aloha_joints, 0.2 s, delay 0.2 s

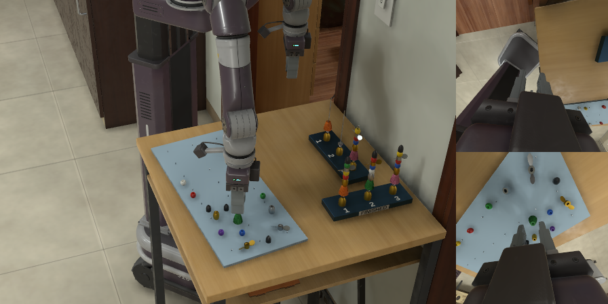R joints 47 64 21 74 0 21 -70, 355 -510 864, 0 0 -100, 37 -93 0, 30. L joints -40 22 66 92 5 1 64, 256 23 907, -1 1 -100, 48 -88 -1, 26. Torso joints 857. Camera 889 -1619 1937, -36 71 -60, 89 46 1
[-0.697, 0.377, 1.145, 1.607, 0.084, 0.021, 1.110, 0.28, 0.828, 1.123, 0.359, 1.294, 0.005, 0.365, -1.213, 0.31, 0.857]

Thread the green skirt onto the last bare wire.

[-0.698, 0.379, 1.142, 1.608, 0.082, 0.021, 1.112, 0.28, 0.830, 1.174, 0.354, 1.252, 0.000, 0.358, -1.210, 0.31, 0.857]
